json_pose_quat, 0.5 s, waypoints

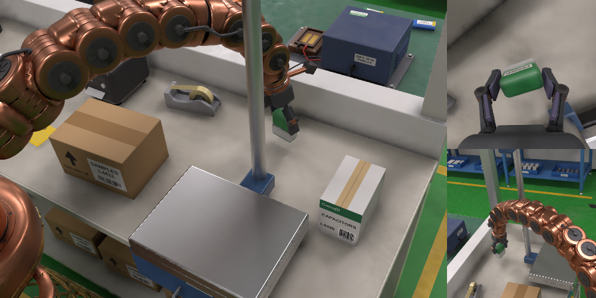R 687 -349 86, 18 -10 -98, -50 -86 0, 66. Camera -128 -761 919, 56 42 -71, 53 -85 -8
{"arm": {"position": [0.687, -0.349, 0.086], "rotation": [0.028, 0.960, -0.260, 0.100], "gripper": 0.066}}

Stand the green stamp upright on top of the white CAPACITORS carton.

{"arm": {"position": [0.612, -0.297, 0.156], "rotation": [0.027, 0.960, -0.260, 0.095], "gripper": 0.056}}
